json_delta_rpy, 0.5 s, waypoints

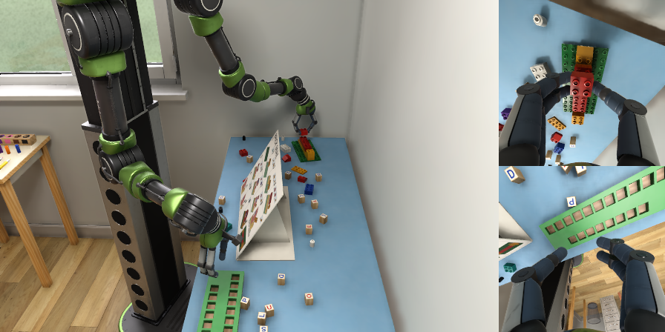R 359 -266 907, 0 0 -100, 0 -100 0, 43, tips 0 -31 145, 12 30 147, -12 30 147. L 290 721 827, -3 -2 -100, 85 53 -4, 25, tips 0 21 144, 12 -21 146, -12 -21 147. Base. Camera 783 -926 1693, -37 77 -53, 91 41 -3

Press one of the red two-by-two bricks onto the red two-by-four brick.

{"right": {"position": {"x": -0.1, "y": 0.2, "z": 0.1}, "grip": 0.35, "thumb": {"thumb_x": 0.0, "thumb_y": -0.3, "thumb_z": 0.0}, "index": {"index_x": 0.0, "index_y": 0.9, "index_z": 0.2}, "middle": {"middle_x": 0.0, "middle_y": 0.9, "middle_z": 0.2}}, "left": {"position": {"x": 0.9, "y": -0.3, "z": -14.0}, "rotation": {"roll": -0.3, "pitch": 0.5, "yaw": -0.5}, "grip": 0.08, "thumb": {"thumb_x": 0.0, "thumb_y": -30.4, "thumb_z": -15.5}, "index": {"index_x": 0.0, "index_y": 27.1, "index_z": -11.9}, "middle": {"middle_x": 0.0, "middle_y": 27.1, "middle_z": -12.0}}}
